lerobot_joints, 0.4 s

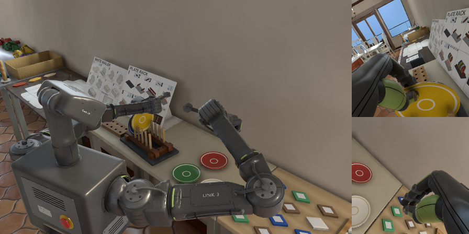R joints 108 69 -81 121 -110 83 -123, 477 -286 347, 17 -1 -98, 98 -8 17, 0, tips 15 42 124, 24 50 125, 6 51 125, -10 42 60, -21 41 54. L joints 87 9 -99 41 29 -92 116, 721 265 209, 37 38 -85, -18 -87 -46, 0, tips 15 -36 124, 24 -51 126, 6 -52 125, -10 -43 56, -22 -41 51. Torso joints 472. Base. Camera -460 -634 998, 75 44 -49, 49 -87 -3
{"right_j1.pos": 108.1, "right_j2.pos": 68.7, "right_j3.pos": -80.9, "right_j4.pos": 121.1, "right_j5.pos": -110.4, "right_j6.pos": 82.8, "right_j7.pos": -123.2, "right_grip.pos": 0, "right_thumb_x.pos": 14.6, "right_thumb_y.pos": 42.4, "right_thumb_z.pos": 123.9, "right_index_x.pos": 23.6, "right_index_y.pos": 50.3, "right_index_z.pos": 125.1, "right_middle_x.pos": 5.8, "right_middle_y.pos": 51.2, "right_middle_z.pos": 124.6, "right_ring_x.pos": -9.9, "right_ring_y.pos": 41.6, "right_ring_z.pos": 60.0, "right_little_x.pos": -21.1, "right_little_y.pos": 40.6, "right_little_z.pos": 54.3, "left_j1.pos": 87.4, "left_j2.pos": 8.5, "left_j3.pos": -98.7, "left_j4.pos": 41.1, "left_j5.pos": 29.2, "left_j6.pos": -92.4, "left_j7.pos": 116.1, "left_grip.pos": 0, "left_thumb_x.pos": 14.6, "left_thumb_y.pos": -36.1, "left_thumb_z.pos": 124.0, "left_index_x.pos": 23.6, "left_index_y.pos": -50.7, "left_index_z.pos": 125.8, "left_middle_x.pos": 6.0, "left_middle_y.pos": -52.3, "left_middle_z.pos": 125.5, "left_ring_x.pos": -9.8, "left_ring_y.pos": -42.7, "left_ring_z.pos": 55.9, "left_little_x.pos": -21.9, "left_little_y.pos": -41.4, "left_little_z.pos": 51.1, "t1.pos": 472.2, "forward.pos": 0.0, "left.pos": 0.0, "turn_left.pos": 0.0}

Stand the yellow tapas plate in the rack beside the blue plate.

{"right_j1.pos": 108.1, "right_j2.pos": 68.8, "right_j3.pos": -80.9, "right_j4.pos": 121.2, "right_j5.pos": -110.3, "right_j6.pos": 82.7, "right_j7.pos": -123.2, "right_grip.pos": 0, "right_thumb_x.pos": 15.0, "right_thumb_y.pos": 45.9, "right_thumb_z.pos": 122.8, "right_index_x.pos": 22.8, "right_index_y.pos": 47.7, "right_index_z.pos": 124.1, "right_middle_x.pos": 5.7, "right_middle_y.pos": 49.9, "right_middle_z.pos": 123.9, "right_ring_x.pos": -9.9, "right_ring_y.pos": 41.5, "right_ring_z.pos": 59.9, "right_little_x.pos": -20.7, "right_little_y.pos": 40.6, "right_little_z.pos": 54.5, "left_j1.pos": 84.0, "left_j2.pos": 7.3, "left_j3.pos": -98.7, "left_j4.pos": 37.7, "left_j5.pos": 27.5, "left_j6.pos": -89.6, "left_j7.pos": 117.7, "left_grip.pos": 0, "left_thumb_x.pos": 16.6, "left_thumb_y.pos": -49.3, "left_thumb_z.pos": 119.3, "left_index_x.pos": 21.8, "left_index_y.pos": -43.9, "left_index_z.pos": 123.2, "left_middle_x.pos": 5.8, "left_middle_y.pos": -46.5, "left_middle_z.pos": 122.1, "left_ring_x.pos": -9.8, "left_ring_y.pos": -42.9, "left_ring_z.pos": 55.6, "left_little_x.pos": -21.3, "left_little_y.pos": -40.6, "left_little_z.pos": 52.0, "t1.pos": 472.3, "forward.pos": -0.1, "left.pos": 0.0, "turn_left.pos": 0.0}
